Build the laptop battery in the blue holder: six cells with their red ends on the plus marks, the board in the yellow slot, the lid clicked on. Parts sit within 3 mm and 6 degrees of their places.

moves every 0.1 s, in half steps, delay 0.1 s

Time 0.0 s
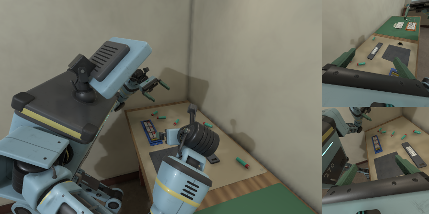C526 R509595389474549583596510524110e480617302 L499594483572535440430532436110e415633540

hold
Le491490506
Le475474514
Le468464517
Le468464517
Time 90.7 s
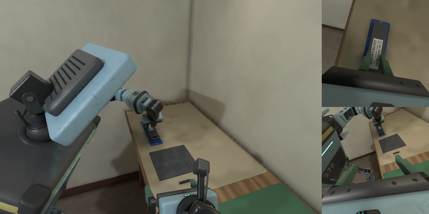C526 R504595331474549583596511524110e475617244 L480647484483584552595500531026e422592493

L500464500498500499540
L503478502500500497540
L503486502500500497536
L504486501
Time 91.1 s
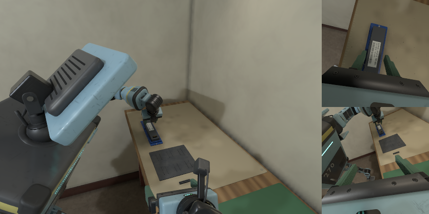C526 R504595331474549583596510524110e475617244 L480640484484585551595499531051e421591493

L503486500501500498500
L502486501
L502486501501502498500
L503486502500502497500
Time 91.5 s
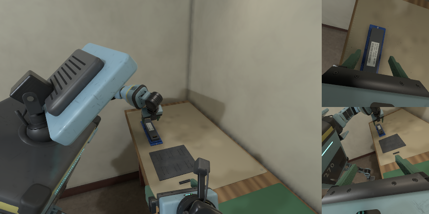C526 R504595331474549583596510524110e475617244 L481637484485585551595498531080e421591493

L503486502500500497500
L503486502501500498500
L504488501501500498500
L506488499500502497500
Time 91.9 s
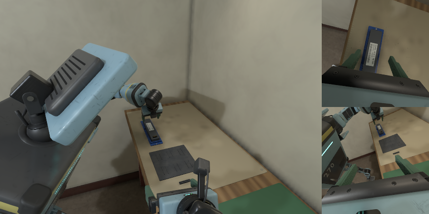C526 R504595331474549583596510524110e475617244 L481634484487585551595496530080e420591493

L504488501500502497500
L517482507499504484500
L545472517498510462500e465508505
Re500502500 L561474521492514448500e453532504
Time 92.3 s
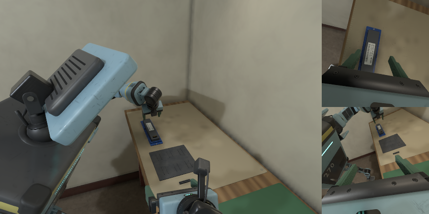C526 R504595331474549583596510524110e475617244 L483631485493586551595491529080e419590493

L564486520482514449500e449542503
L571496518474516447500e451542500
L566500514472514453500e453532501
L533500509481508475500
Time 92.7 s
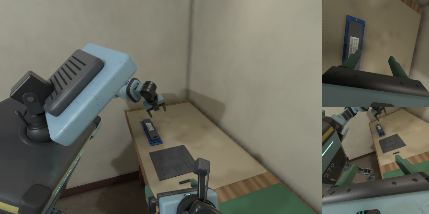C526 R504595331474549583596510524110e475617244 L495627489527587541590462523080e410596493

L510500502
hold
hold
hold
